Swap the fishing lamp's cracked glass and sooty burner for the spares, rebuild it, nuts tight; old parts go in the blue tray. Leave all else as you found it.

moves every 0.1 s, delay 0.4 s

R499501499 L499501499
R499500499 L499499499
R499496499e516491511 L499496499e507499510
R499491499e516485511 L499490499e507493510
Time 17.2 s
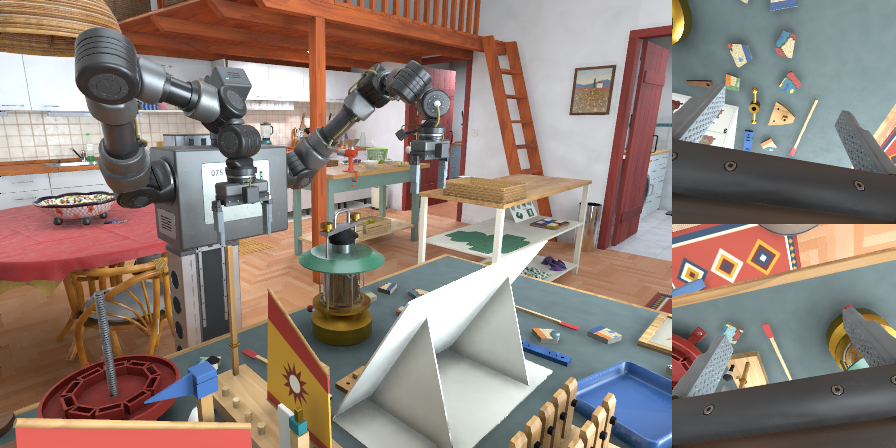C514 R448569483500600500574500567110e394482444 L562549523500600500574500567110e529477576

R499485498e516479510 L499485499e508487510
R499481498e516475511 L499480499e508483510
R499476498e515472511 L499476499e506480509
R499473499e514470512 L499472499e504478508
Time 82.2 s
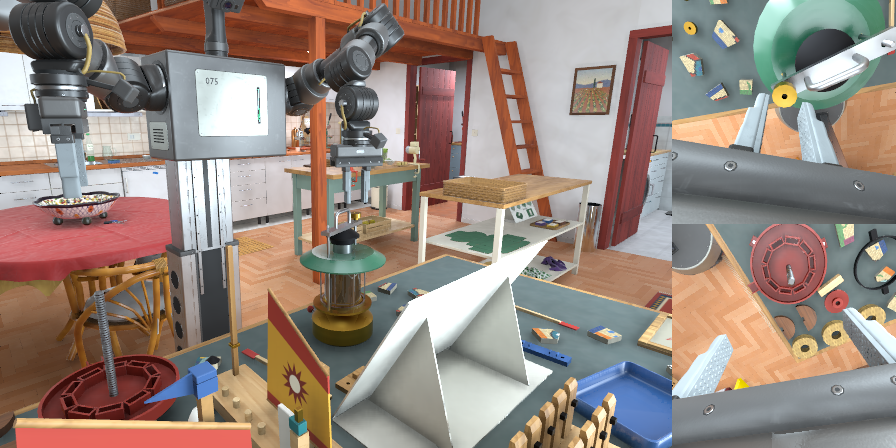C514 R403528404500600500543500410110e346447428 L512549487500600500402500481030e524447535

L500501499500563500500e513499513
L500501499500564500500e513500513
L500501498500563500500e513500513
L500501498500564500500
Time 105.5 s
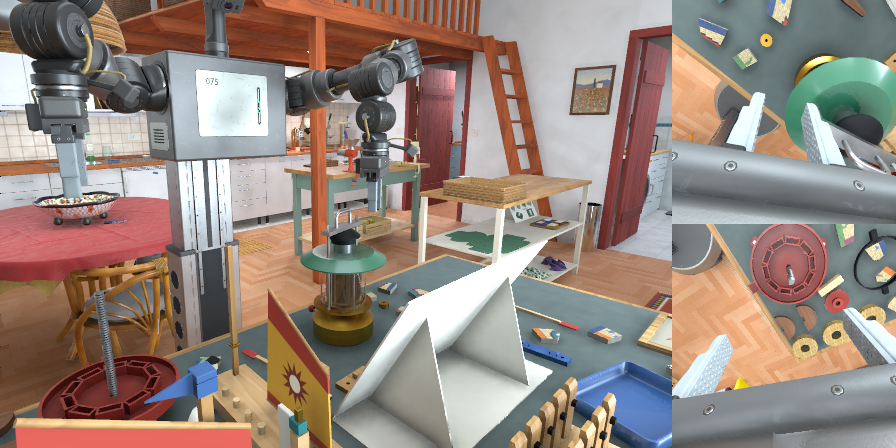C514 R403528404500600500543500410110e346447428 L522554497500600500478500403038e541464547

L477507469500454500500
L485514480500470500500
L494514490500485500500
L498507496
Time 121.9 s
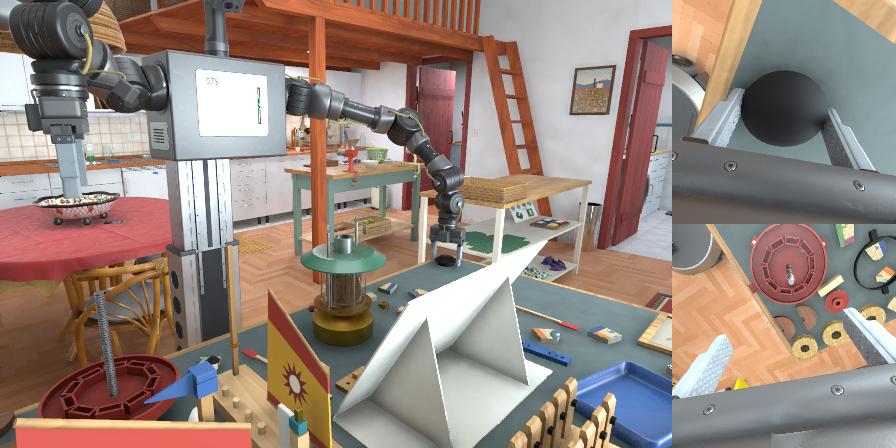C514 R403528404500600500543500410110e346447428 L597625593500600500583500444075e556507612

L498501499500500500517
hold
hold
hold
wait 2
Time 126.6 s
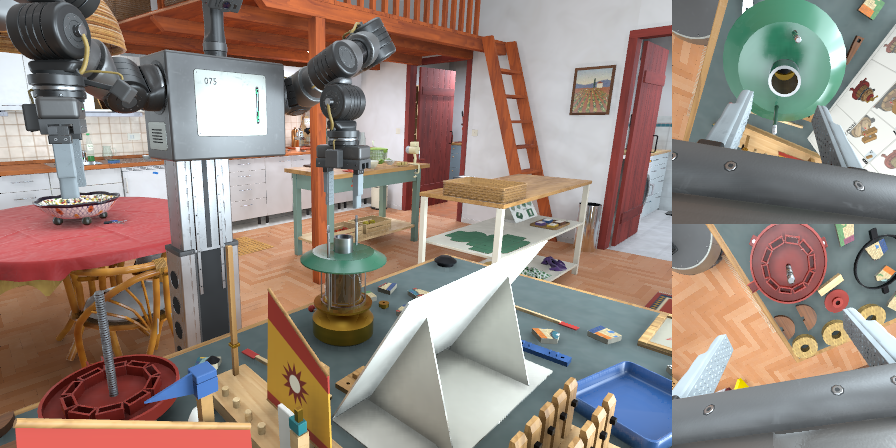C514 R402528404500600500543500410110e346446428 L504552475500600501583500444059e520460525

hold
hold
L497501497
L498501497
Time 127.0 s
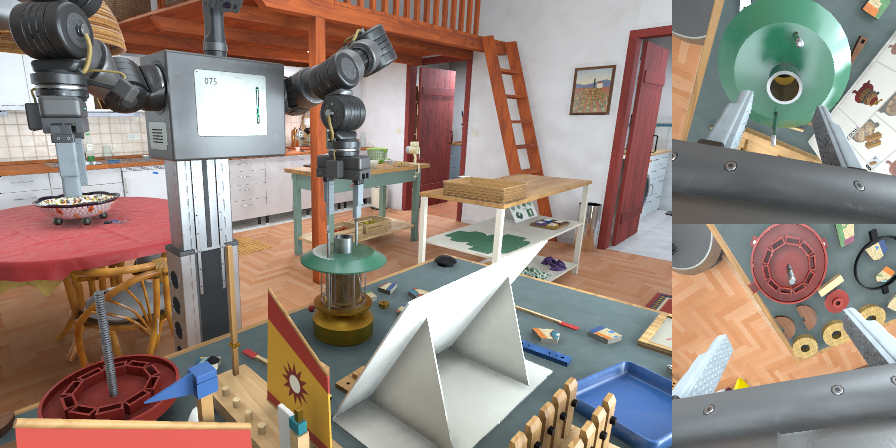C514 R403528405500600500543500410110e346446428 L504554476500600500583500444059e520461525

L499501497
hold
hold
L501511498
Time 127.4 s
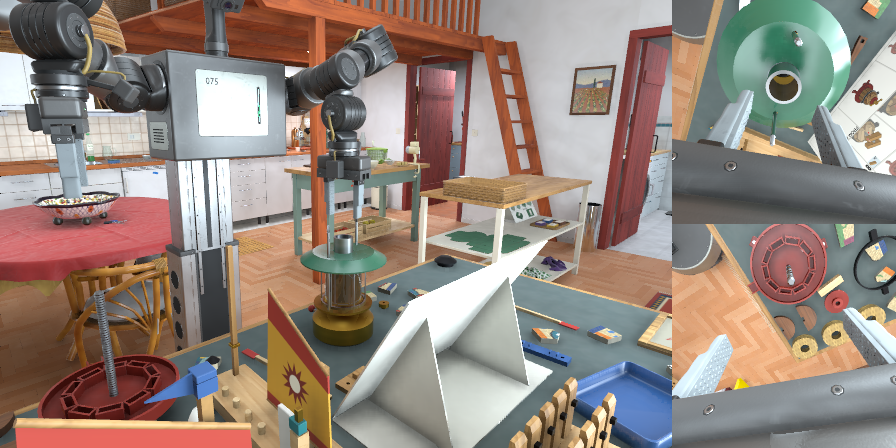C514 R403528404500600500543500410110e346446428 L504554475500600500583500444059e520461525

L501521498
L500533499
L500539498
L500537498
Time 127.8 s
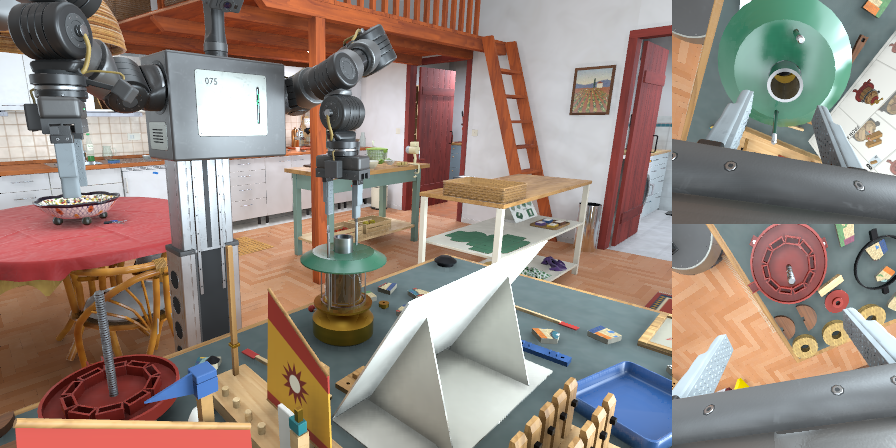C514 R403528404500600500543500410110e346446428 L504554475500600500583500444059e519461525

L500530498
L501519499
L500512499
hold
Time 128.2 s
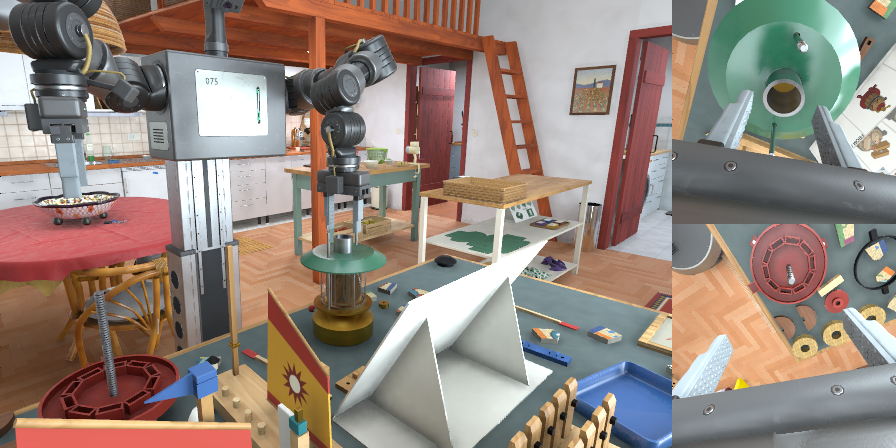C514 R403528404500600500543500410110e346446428 L504565475500600500583500444059e520468523

hold
hold
L499501498500500500460
L500501498500500500460
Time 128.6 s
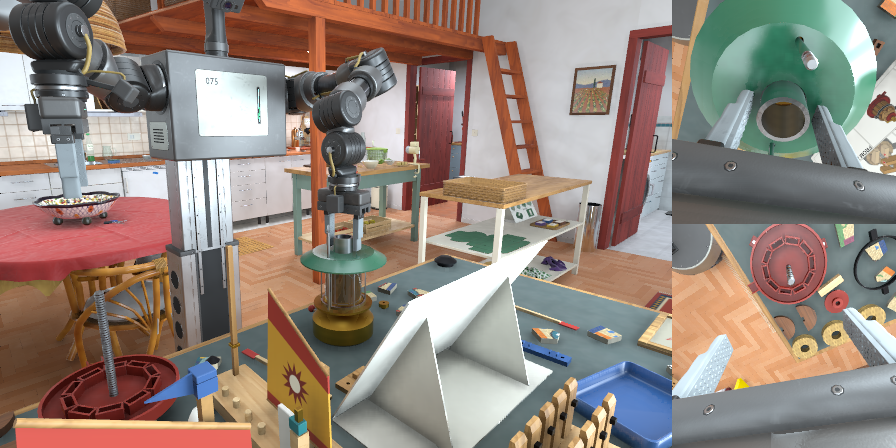C514 R403528404500600500543500410110e346446428 L504573475500600500583500444059e520475522

L500501499500500500460
L500501499500500500460
L500502498500500500460
L500502498501500500490
L500502498500500500490
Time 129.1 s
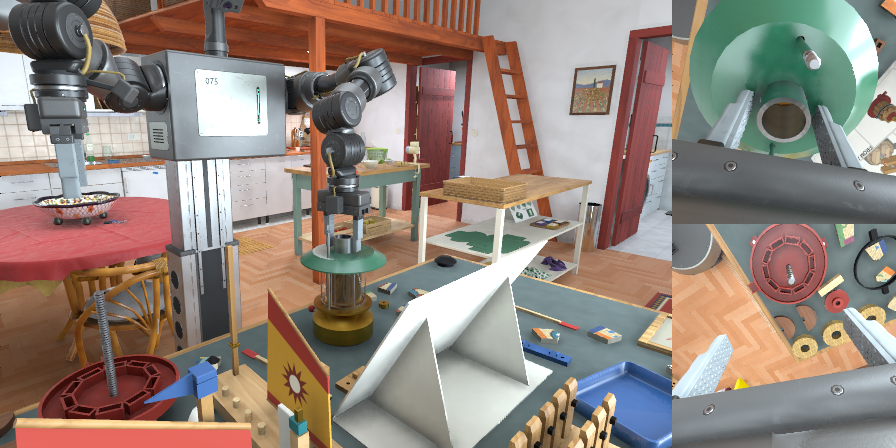C514 R403528404500600500543500410110e346446428 L504573475500600500583500444056e520475522

L500502498500500500490
hold
hold
hold
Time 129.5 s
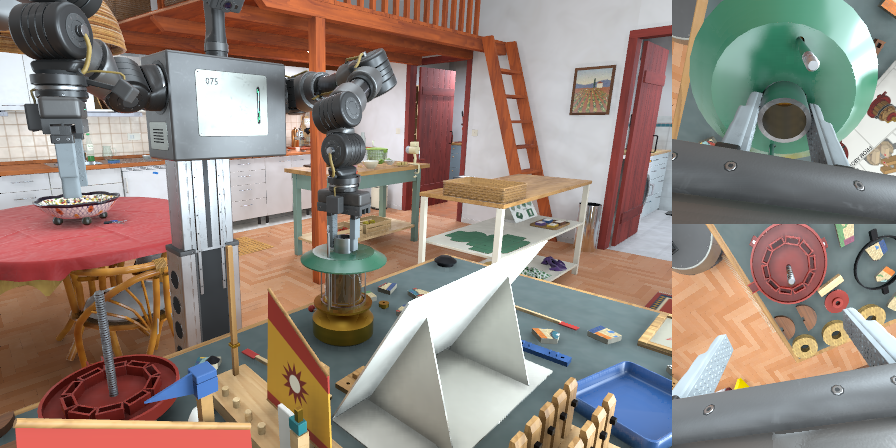C514 R403528404500600500543500410110e346446428 L504573475500600500583500444043e520475522

hold
L500493498
L500484498
L500473498
L500468499
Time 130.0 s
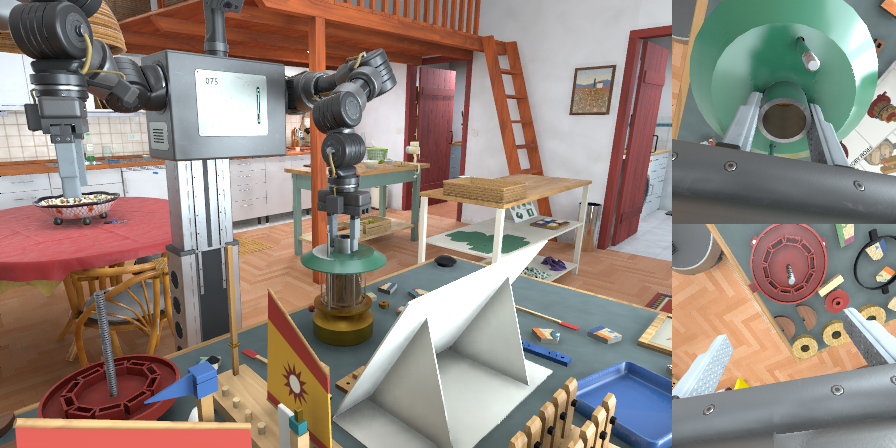C514 R403528404500600500543500410110e346446428 L504573475500600500583500444043e520475522

L499466499
L499466498
L499467498
L500467498
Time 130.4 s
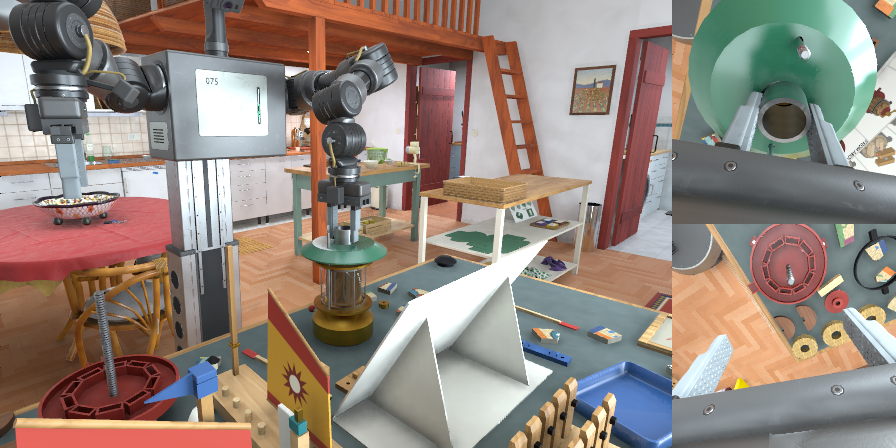C514 R403528404500600500543500410110e346447428 L504567475500600500583500444043e520471523

L500464499e511472519
L502461501e512470521
L511459510e520468531
L523460521
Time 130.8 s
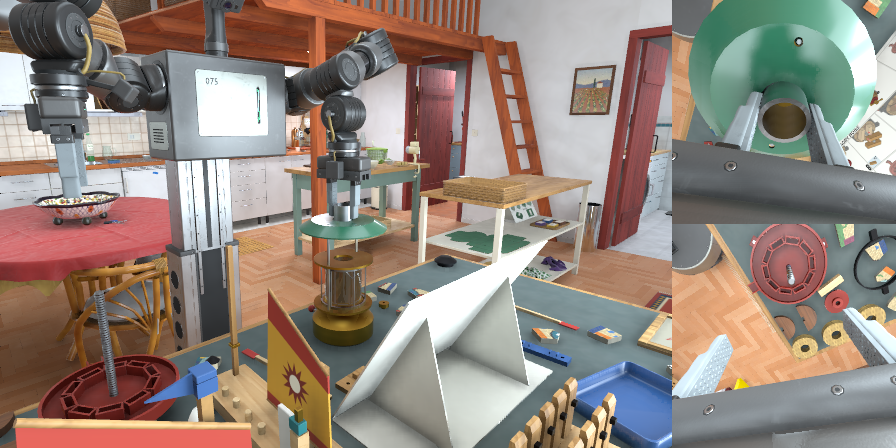C514 R403528404500600500543500410110e346446428 L504553475500600500583500444043e520463525

L534467532
L541475538e538473557
L544484541e536477559
L545489542e535483560
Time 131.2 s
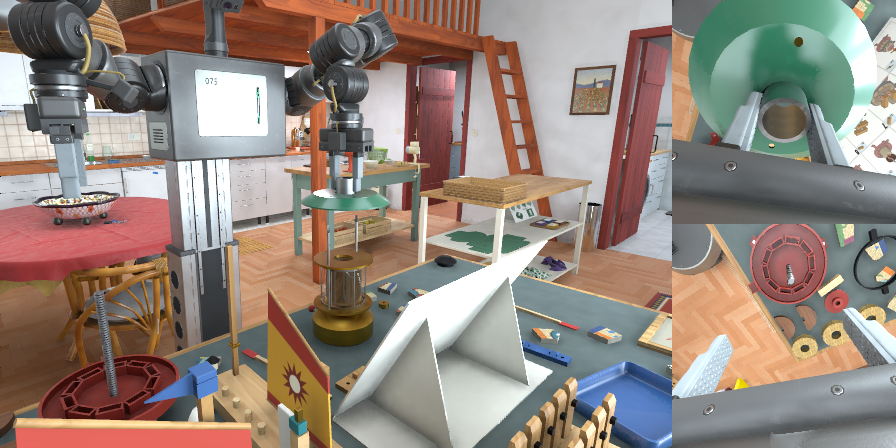C514 R403528404500600500543500410110e346446428 L507538478500600500583500444043e520452529

L544495542e537494560
L543498542e535499560
L542501542e532503559
L543504542e529506559
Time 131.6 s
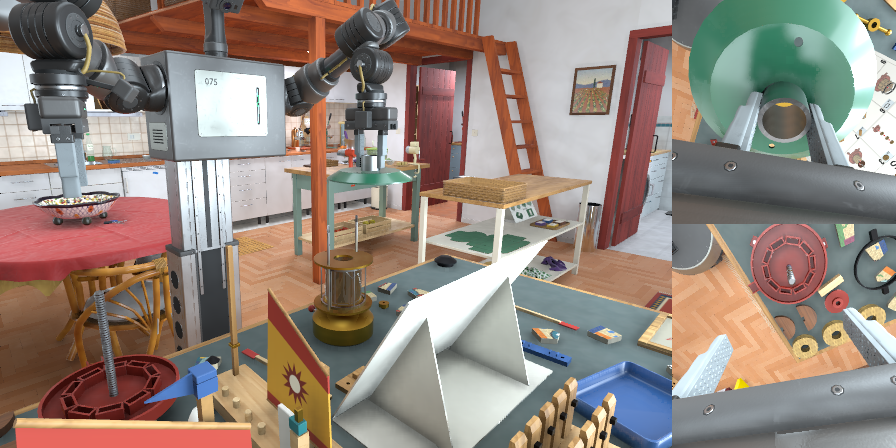C514 R403528405500600500543500410110e346447428 L522529492500600500583500444043e530442545

L543508542e526509557
L543512542e525516556
L543516542
L542520541
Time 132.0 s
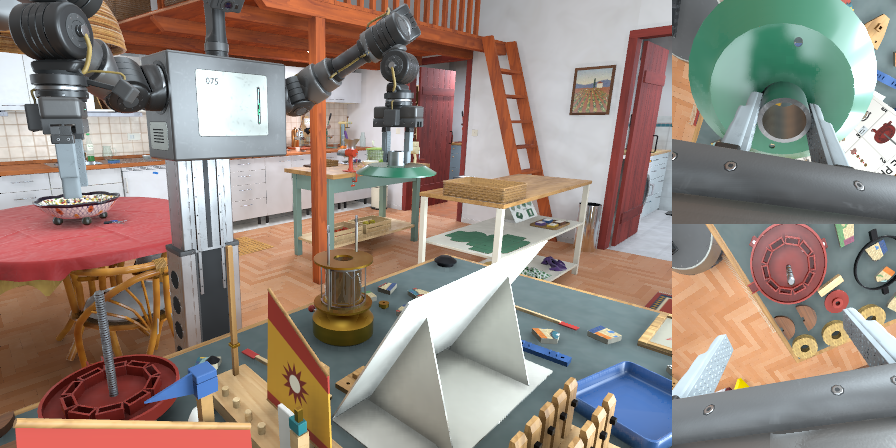C514 R403528404500600500543500410110e346446428 L540528509500600500583500444043e541440562

L540524539
L537528536
L535534534
L532539532
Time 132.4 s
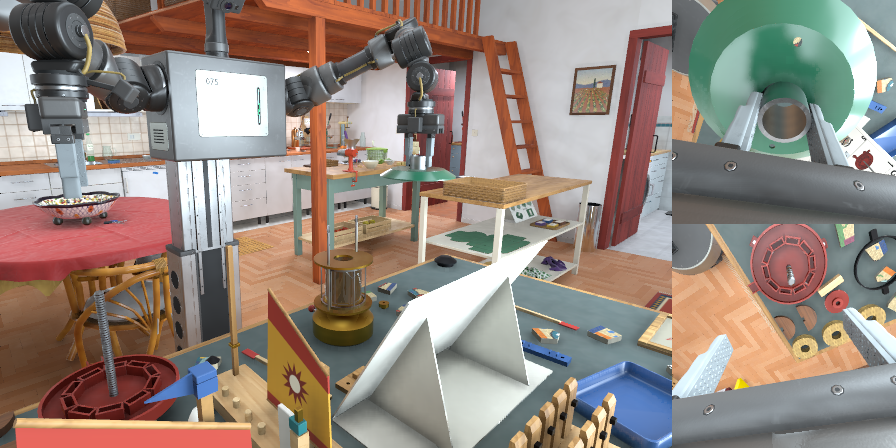C514 R403528404500600500543500410110e346447428 L557534525500600500583500444043e549444578

L529545529e514542530
L525549525e512544525
L519555520e511550519
L514557514
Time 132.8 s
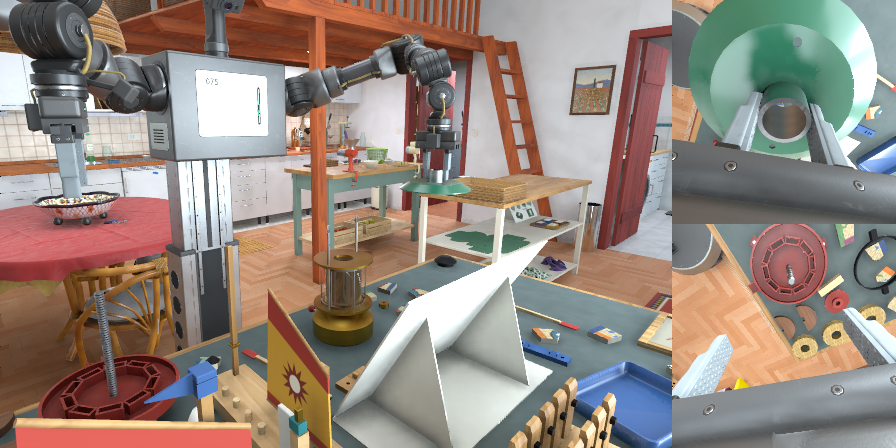C514 R403528404500600500543500410110e346447428 L572545540500600500583500444043e554452591

L507559507
L503561503e503548501
L499562499e502548497
L498562499e500544493
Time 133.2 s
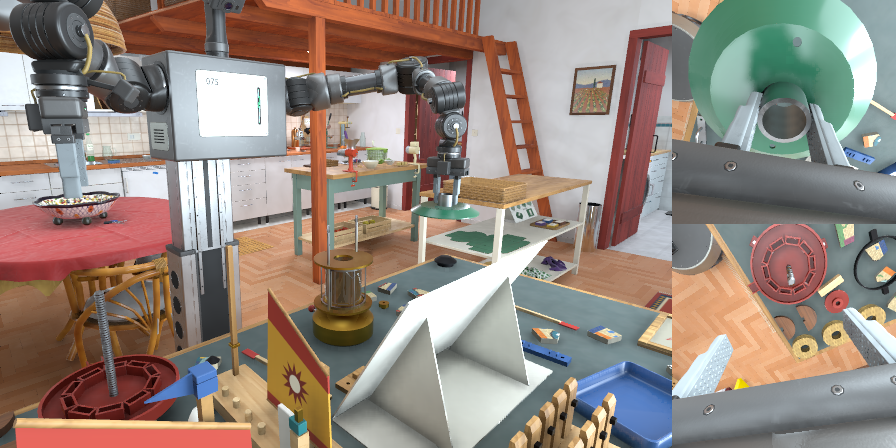C514 R403528404500600500543500410110e346447428 L582565549500600500583500444043e558467597

L498562498
L498561498
L498554497
L497545497
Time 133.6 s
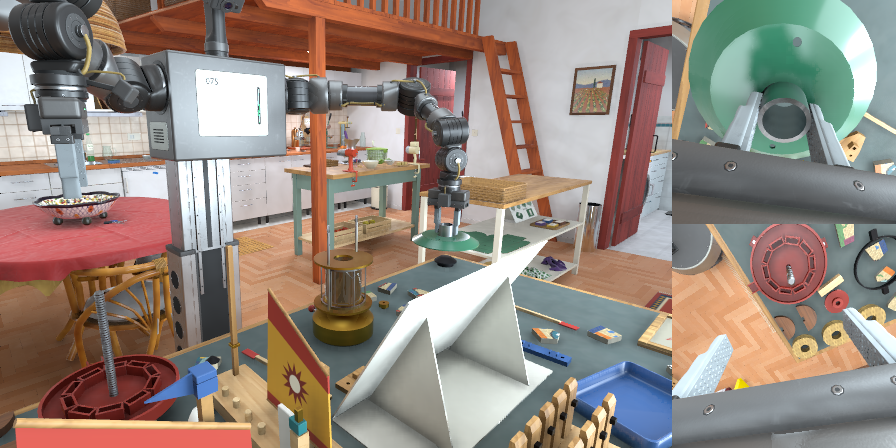C514 R403528404500600500543500410110e346447428 L584589551500600500583500444043e560483596

L497530497
L497518498
L498507498
hold
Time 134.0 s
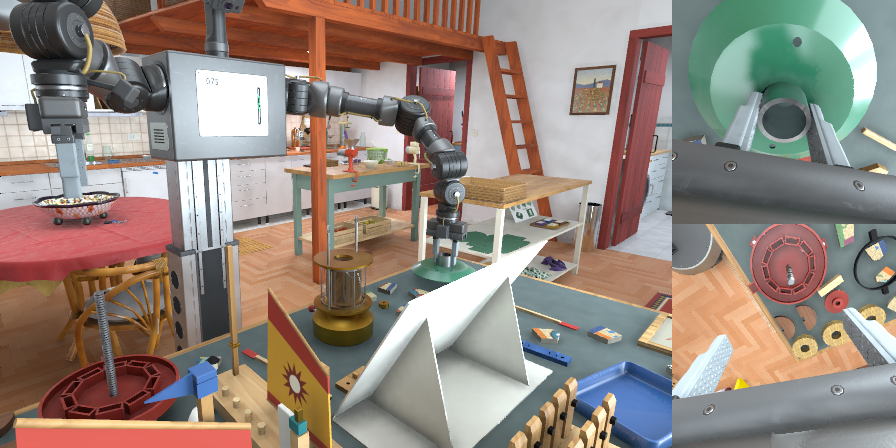C514 R403528404500600500543500410110e346447428 L584611551500600500583500444043e559498590

hold
hold
R507496503500506500500 L498502499500500500517
R516492510500513500460 L498499499
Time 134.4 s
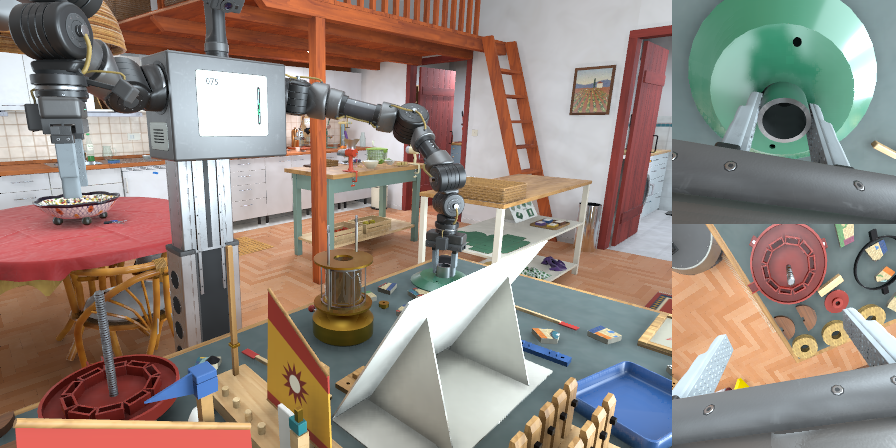C514 R403528404500600500543500410110e346447428 L584618551500600500583500444043e557504587

R531493520500523500460 L498488499
R542498528501530500460 L499473499
R549503534501535500460 L498456498e507471516
R550506535501537499460 L496444496
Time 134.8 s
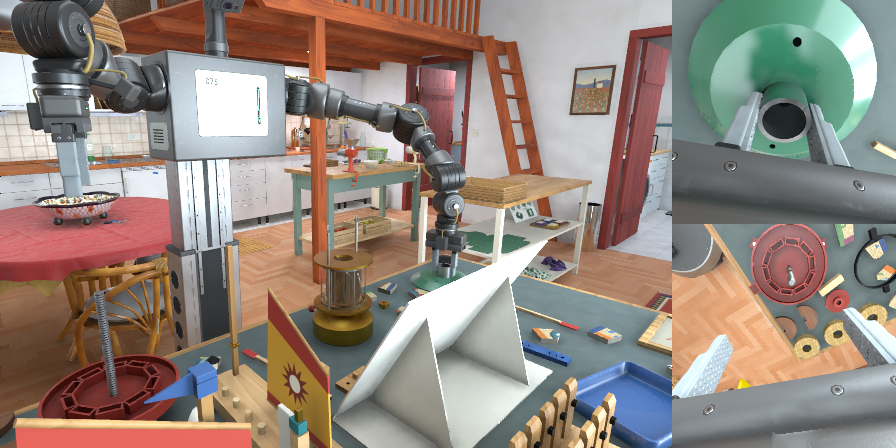C514 R404527405500600500539500408110e346446428 L583618551500600500583500444047e557505587

R548509534500538499460 L493437493
R548510533500538499465e562493504 L491437491
R548511534500538500500e566494507 L489437487
R550512534501538499500e568497509 L488438485
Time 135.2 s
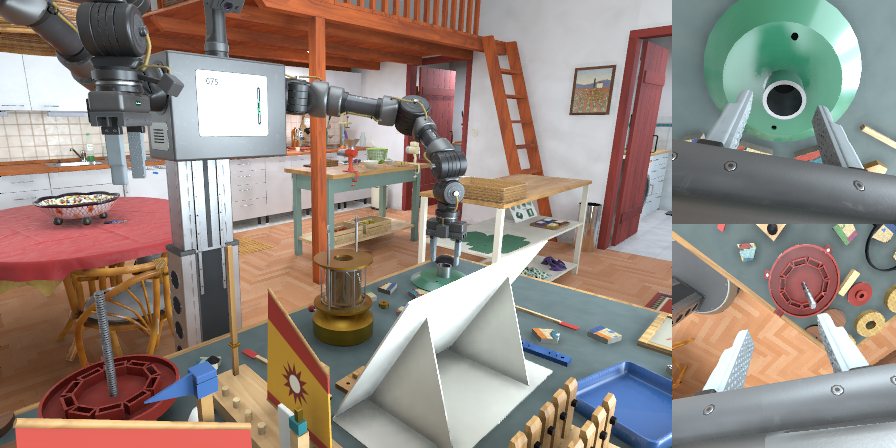C514 R421526416499600500500500400057e357444427 L583606550501600500583499444060e559498590

R550513534501538499500 L487438483
R549513534500538499500 L486439483
R548514534500537500500 L485441481501500501500e496469500
R548514534500537500500 L484445480e495468498
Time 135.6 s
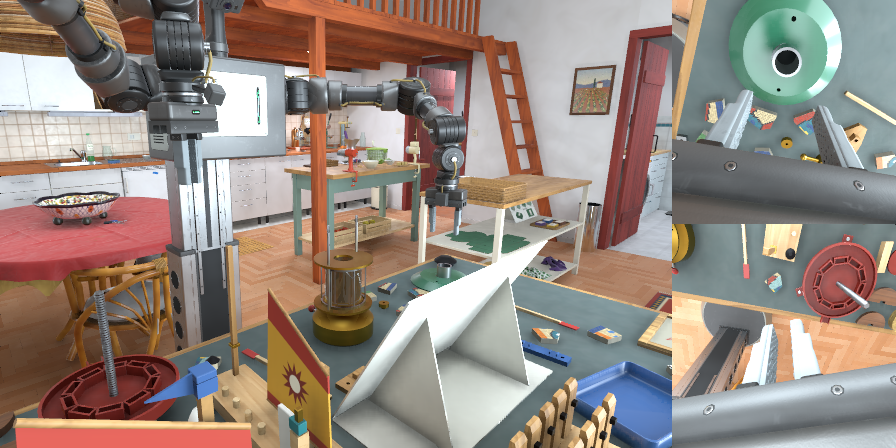C514 R440530430500600500452500412015e374444426 L580581547501600499583499444060e560483595

R548515534501537499500 L486459483e494471497
R548516533500537499500e568506533 L490477488
R548518533500537500500e568505539 L495492494
R549517534500537500500e567508542
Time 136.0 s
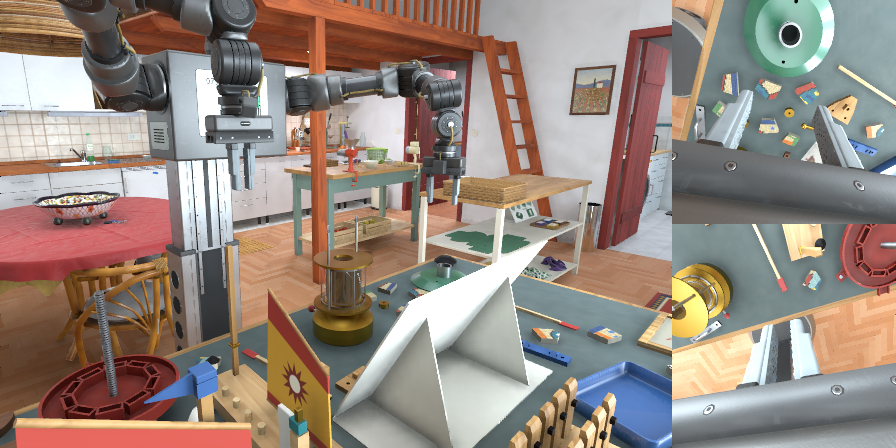C514 R459534443500600500416500445015e394447428 L576558541500600500583499444060e559470594

R548519534500536500500
R547520533500536499500 L499501499
R544522531500535499500
R541524529500534499500
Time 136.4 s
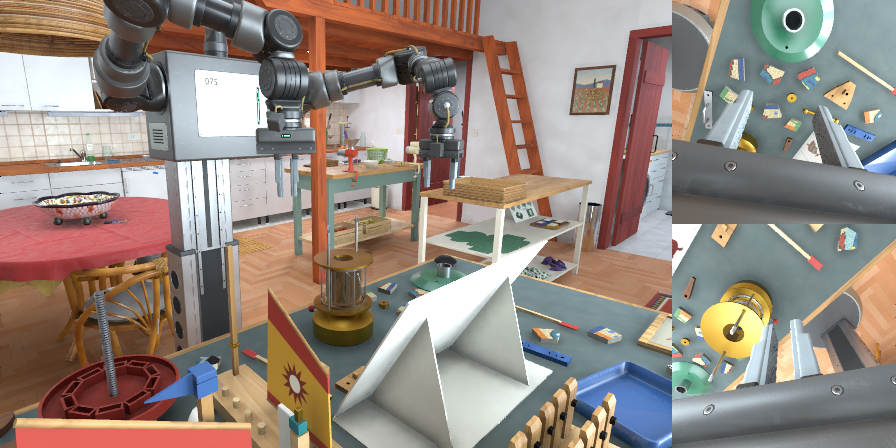C514 R478540456500600500400500491015e415450436 L573549537500600500583500444060e557461590

R531523523500526500500
R520521515500517500500
R509514506500508499500
R502507501500503499500 L498501499
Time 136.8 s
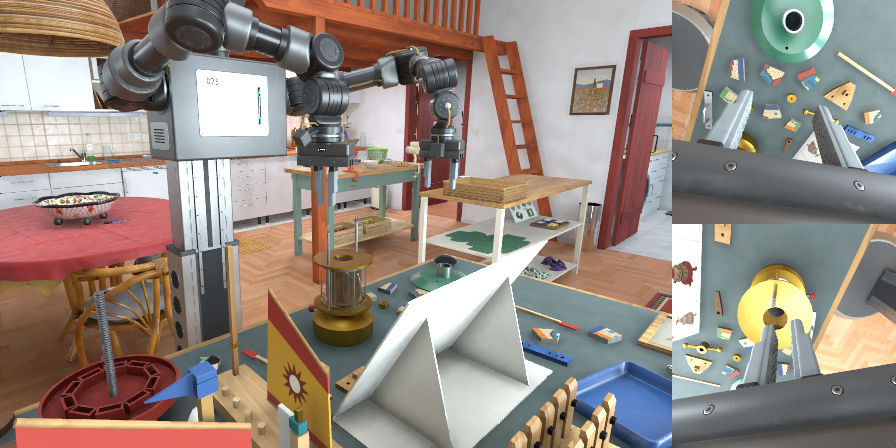C514 R497548469500600500407500538015e434459448 L573549537500600500583500444060e557460590

hold
hold
hold
hold
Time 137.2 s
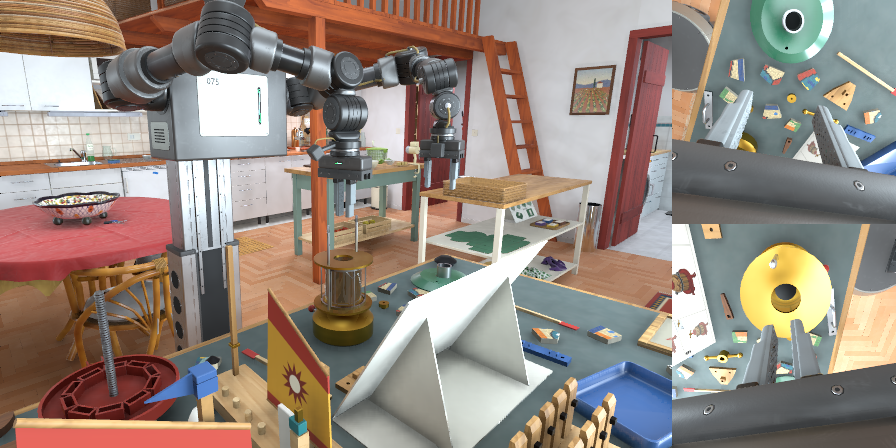C514 R505555475500600500417500556015e444467456 L573549537500600500583500444060e557460590

hold
R497501500 L500501500
R495500501 L499500501
L499500501
